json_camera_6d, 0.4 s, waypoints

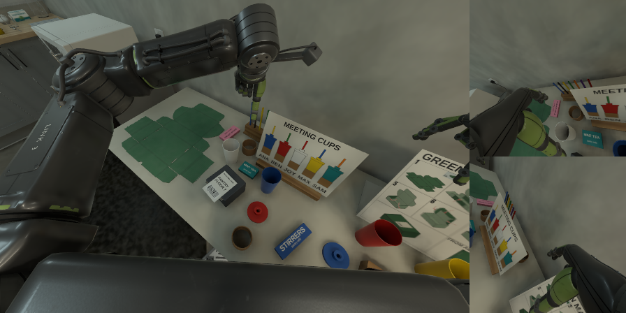R 446 -3 340, 0 59 81, 5 -81 59, 96, tips 15 -12 123, 23 106 124, 6 106 125, -10 40 66, -21 39 60. L 55 -154 466, 0 59 81, -5 81 -59, 96, tips 15 12 123, 23 -106 124, 6 -106 125, -10 -40 66, -21 -39 60. Base. Head 3 54. Camera 631, 0 -59 -81
{"right": {"position": [0.446, -0.003, 0.340], "rotation": [-0.999, -0.042, 0.030, 0.052, -0.806, 0.589], "gripper": 0.096, "thumb": [0.015, -0.012, 0.123], "index": [0.023, 0.106, 0.124], "middle": [0.006, 0.106, 0.125], "ring": [-0.010, 0.040, 0.066], "little": [-0.021, 0.039, 0.060]}, "left": {"position": [0.055, -0.154, 0.466], "rotation": [0.999, 0.041, -0.030, -0.051, 0.807, -0.589], "gripper": 0.096, "thumb": [0.015, 0.012, 0.123], "index": [0.023, -0.106, 0.124], "middle": [0.006, -0.106, 0.125], "ring": [-0.010, -0.040, 0.066], "little": [-0.021, -0.039, 0.060]}, "base": [0.000, 0.000, 0.000], "head": [0.051, 0.941]}

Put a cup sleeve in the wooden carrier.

{"right": {"position": [0.452, -0.012, 0.342], "rotation": [-1.000, 0.003, 0.026, 0.013, -0.816, 0.578], "gripper": 0.096, "thumb": [0.015, -0.012, 0.123], "index": [0.023, 0.106, 0.124], "middle": [0.006, 0.106, 0.125], "ring": [-0.011, 0.040, 0.067], "little": [-0.021, 0.038, 0.060]}, "left": {"position": [0.055, -0.159, 0.474], "rotation": [0.998, 0.054, -0.040, -0.068, 0.806, -0.588], "gripper": 0.096, "thumb": [0.015, 0.012, 0.123], "index": [0.023, -0.106, 0.124], "middle": [0.006, -0.106, 0.125], "ring": [-0.011, -0.040, 0.067], "little": [-0.021, -0.039, 0.060]}, "base": [0.000, 0.000, 0.000], "head": [0.050, 0.941]}
